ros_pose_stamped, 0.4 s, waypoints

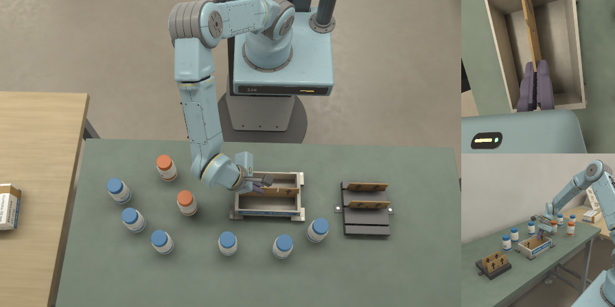R 563 -24 70, 1 63 -78, 100 0 1, 2. Camera 941 -65 1194, -39 -3 -92, -4 100 -2
pose: {position: {x: 0.5633, y: -0.0242, z: 0.0698}, orientation: {x: -0.667, y: -0.666, z: -0.239, w: 0.233}}
gripper: {position: 0.0023}

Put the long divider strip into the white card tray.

pose: {position: {x: 0.5633, y: -0.0241, z: 0.0671}, orientation: {x: -0.667, y: -0.666, z: -0.239, w: 0.233}}
gripper: {position: 0.0123}
